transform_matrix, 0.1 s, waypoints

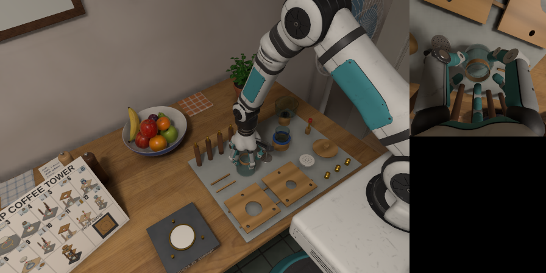R 537 52 84, 0 0 -100, 58 81 0, 68, tips 0 -42 147, 40 -13 147, 24 34 147, -24 34 147, -39 -13 147. Base. Camera -6 464 949, 62 -29 -73, -51 -85 -10
matrix: -0.812 0.584 -0.002 0.537 0.584 0.812 0.000 0.052 0.002 -0.001 -1.000 0.084; gripper: 0.068; thumb: 0.000 -0.042 0.147; index: 0.040 -0.013 0.147; middle: 0.024 0.034 0.147; ring: -0.024 0.034 0.147; little: -0.039 -0.013 0.147
base: 0.000 0.000 0.000

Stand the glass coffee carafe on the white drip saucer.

matrix: -0.812 0.584 0.001 0.537 0.584 0.812 0.000 0.053 0.000 0.001 -1.000 0.079; gripper: 0.067; middle: 0.024 0.034 0.146; ring: -0.025 0.034 0.147
base: 0.000 0.000 0.001
